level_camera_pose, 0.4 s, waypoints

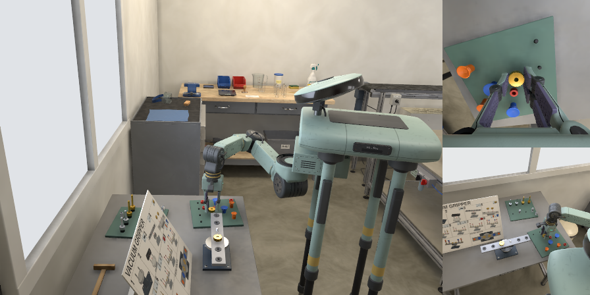R -9 815 1396, 0 100 0, -99 0 11, 28. Base. Camera 860, 1 36 93, 100 -4 0
R498704599500600500401500511028 B500500500

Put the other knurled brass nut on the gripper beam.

R499690588500600499410500456000
